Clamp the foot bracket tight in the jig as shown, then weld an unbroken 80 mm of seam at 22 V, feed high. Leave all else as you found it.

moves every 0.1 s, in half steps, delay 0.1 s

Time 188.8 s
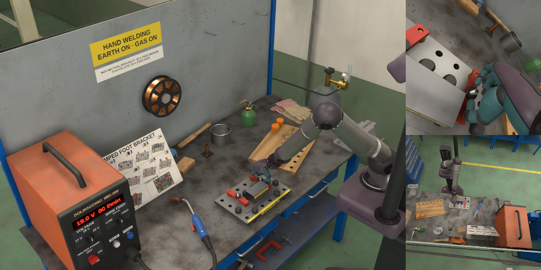C535 R552824612505600505432500574019t517523607i517571608m507544566r490541558l478541553e599700551

R502488500m500500505l500499504
R502468500i500499500r500500502
R504442502r500500502l500500502
R508420508r500500502
R520416529m500500501r500500502l501500501
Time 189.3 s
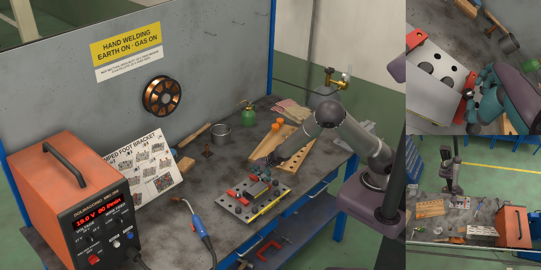C535 R552820613505600505432500574019t517523606i517571608m506543574r490540563l478539559e602697550

R537434562r500500502
R553458593498502502500
R562480611
R566492617498502502500
R568496617498502502500
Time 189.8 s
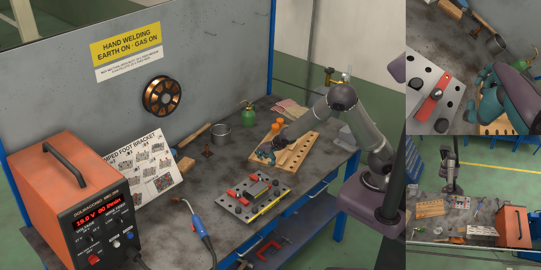C535 R560808626505600504433500574019t517523606i517571608m506543574r490540566l479539560e613687563

R568498617
R566496617
R568498617498502502500
R568498617498502504500
R568498619
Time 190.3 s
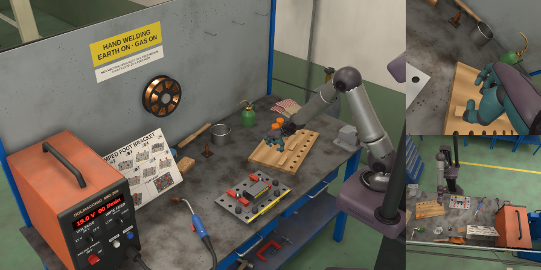C535 R574808651504600503434501575019t517523606i517571608m506543574r490540566l479539560e626685590

R568496619
R568498619498502502500
R568498617
R568500617498504502500
R568498617
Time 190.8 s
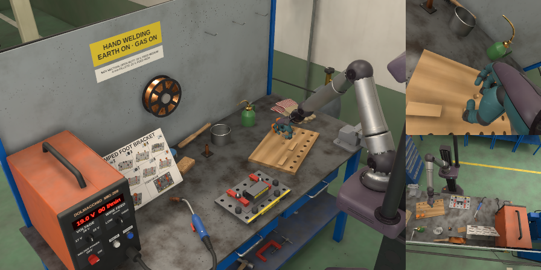C535 R588808677503600501434501575019t517523606i517571608m506543574r490540566l479539560e645690611

R568498617500502504500
R568498615500502504500
R568506613498502504500
R564518611
R553540593
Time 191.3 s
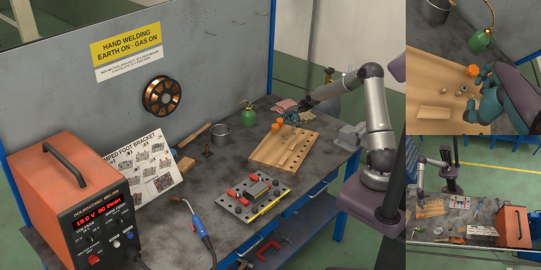C535 R603808705501600500436500577019t517523606i517571608m506543574r490540566l479539560e665705629

R540562568
R522572537
R511566515
R502548504
hold
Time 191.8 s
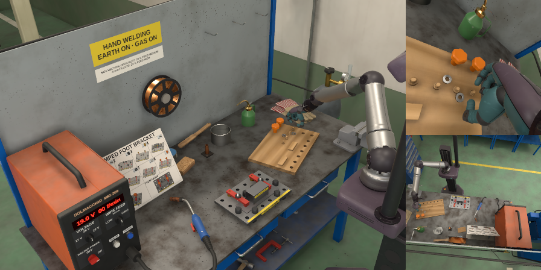C535 R610820716500600499436501577019t517523606i517571608m506543574r490540566l479539560e668716636

R500508496
hold
hold
hold
hold
hold
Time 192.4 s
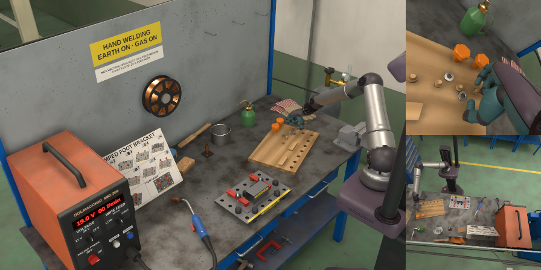C535 R610823716500600500436500577019t517523606i517571608m506543574r490540566l479539560e668718638

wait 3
R500510498
R500522498
R500530498
R500530498
R500528498
R500528498
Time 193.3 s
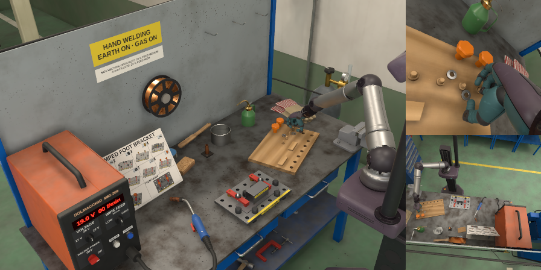C535 R610828716500600500436500577019t517523606i517571608m506543574r490540566l479539560e668721639

R502526498
R502524498
R502516498
hold
R500500498
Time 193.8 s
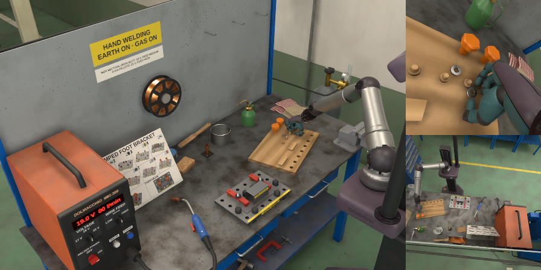C535 R610834716500600500436500577019t517523606i517571608m506543574r490540566l479539560e667725641

Rt500504500i500495500
hold
Rt500504500i500495500
Ri500495500
Rt500502500i500495500
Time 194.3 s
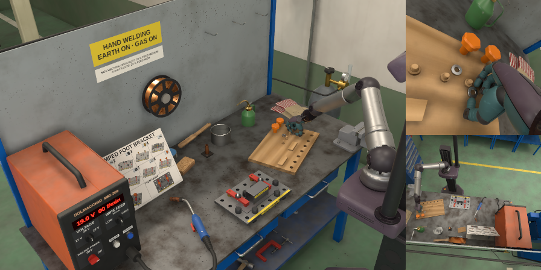C535 R610834716500600500436500577013t517527606i517566607m506543574r490540566l479539560e667725641

Rt501502500i501495500
Rt500501500i500499500
Ri500498499m500500499
Rt500503499i500497498m500500497r500501498l500500498
Rt500502499r500500497
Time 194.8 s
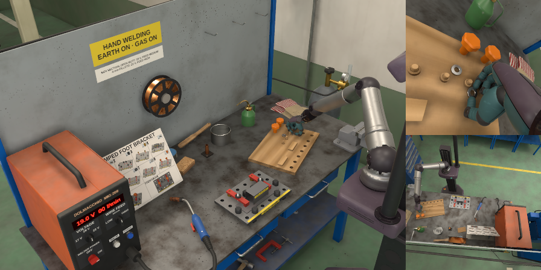C535 R610834716500600500436500577010t517528606i518562608m507543574r490540566l479539560e667725641

Rt501504499i501495499m500500497r500500497l500500497
Rt500504498i501494498m500500497r500500497
Rm500500497r500500497l501501498
Rt500505497i501493497m500500497r500500497l501501498
hold
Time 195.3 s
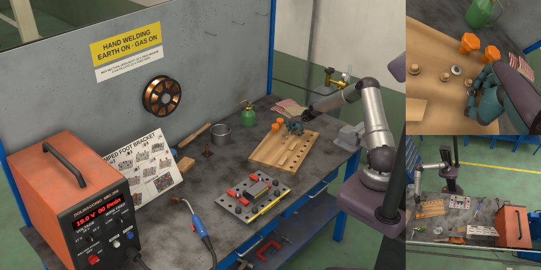C535 R610834716500600500436500577009t517530607i518562608m507544569r490540561l479540556e667725641

R500496498m500500497r500501497l500500498
R500488498
R500482498t500505497m500500497l500500498
R500476498
R502470498m500501498r499501499l500501498
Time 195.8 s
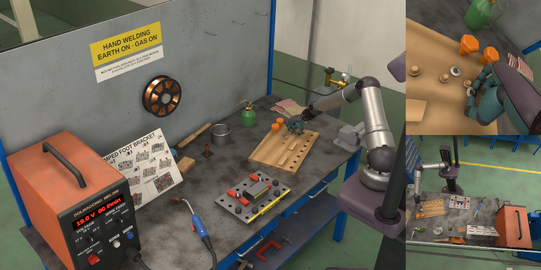C535 R610832716500600500436500577008t518530607i518562608m507544565r490541558l479540553e667724640

R502462498
R502446498
R500426498m500501499r500501499
R491410486
R478400465
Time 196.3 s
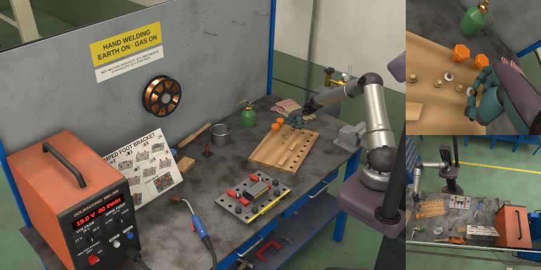C535 R610821716500600500436500577009t518530607i518562608m507545563r490542556l478541551e668718637

R461414438
R445442413
R434472395
R428490388
R426496386500498500500
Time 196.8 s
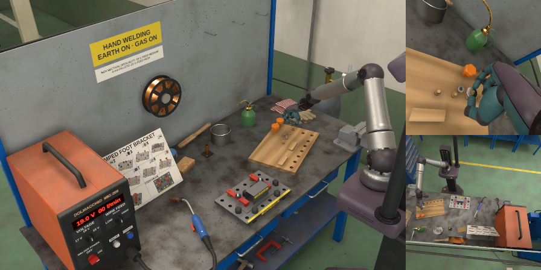C535 R600808701500600500436500577009t518530607i518562608m507545562r490542556l478541551e662702627

R428498386
R428498386
R428498386
R428498386498498500500
R428498386
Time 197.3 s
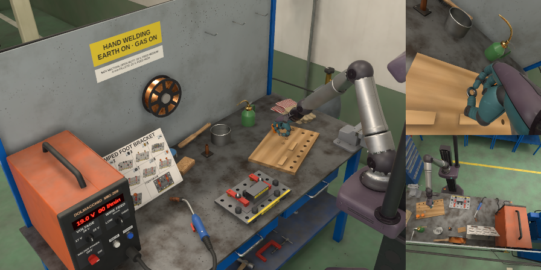C535 R582807674500600500435500576009t518530607i518562608m507545562r490542556l478541551e641690610

R428498386
R428498386
R428498386
R428498386500498500500
R428498386
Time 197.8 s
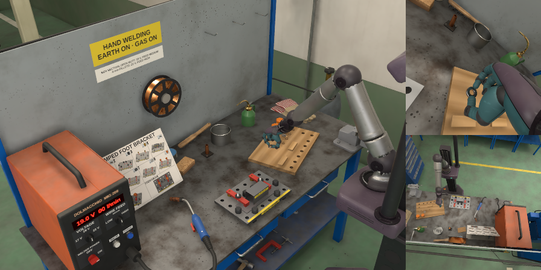C535 R567807652500600499435500576009t518530607i518562608m507545562r490542556l478541551e627687595

R428498386
R428498386
R428498386502498500500
R428498386
R428498386
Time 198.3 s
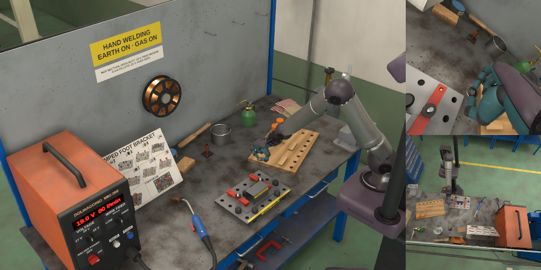C535 R551807627500600500434500575009t518530607i518562608m507545562r490542556l478541551e613688571

R428498386500498500500
R428498386
R428500386
R428502386500498500500
R434514395
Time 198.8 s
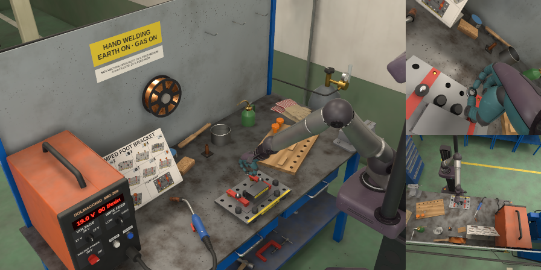C535 R535807603500600500433500574009t518530607i518562608m507545562r490542556l478541551e606694546

R445532411
R463548436
R478552463
R491542484
hold
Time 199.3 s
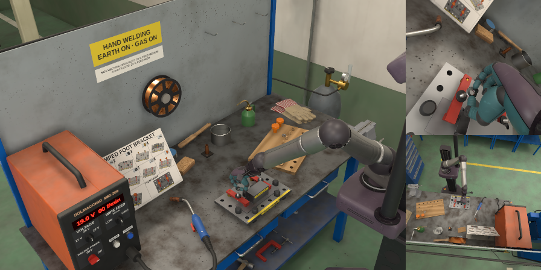C535 R525816587500600500433500574009t518530607i518562608m507545562r490542556l478541551e601705531

hold
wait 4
R504498502
hold
hold
R504498500
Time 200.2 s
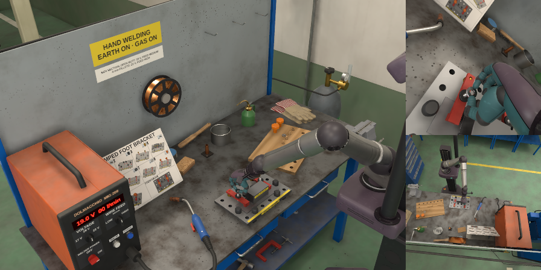C535 R524818587500600500433500574009t518530607i518562609m507545562r490542556l478541551e599707531

hold
Rt499504498i502492496l500501500
hold
R504500500
R502504500
R502510500
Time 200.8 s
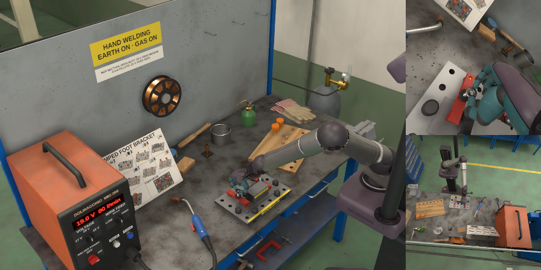C535 R525818587500600500433500574009t517530607i519562609m507545562r490542556l478542551e599707531

R502512500
R504514500
R504514500
R504516500
R502516500
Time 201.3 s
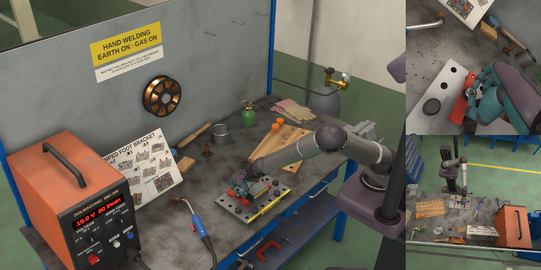C535 R525821587500600500433500574009t517530607i519562609m507545562r490542556l478542551e598708531

R502512500
hold
hold
hold
Rt500502499i500496498
